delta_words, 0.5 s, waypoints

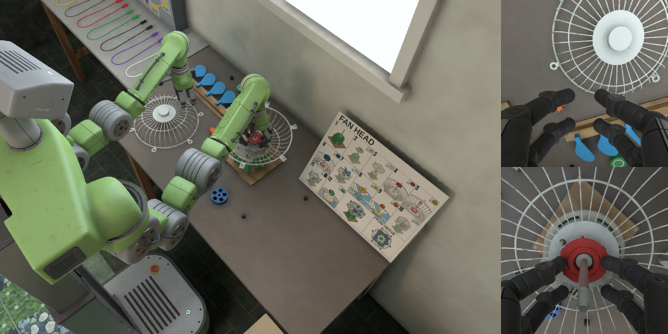R 14 1203 871, 0 100 -1, 99 0 -17, 35, tips 19 -26 146, 18 26 146, -18 26 146, -18 -26 147. L -233 1191 1043, 0 100 0, -37 0 93, 20, tips 19 18 147, 18 -18 146, -18 -18 147, -18 18 147. Base. Camera 1350, 0 84 54, 100 0 0

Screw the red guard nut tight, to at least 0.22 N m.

R down 4 cw 1 close 1t500500500i500500500m500500500r500500500 L right 0 open 1i500500500m500500500r500500499 B501500500
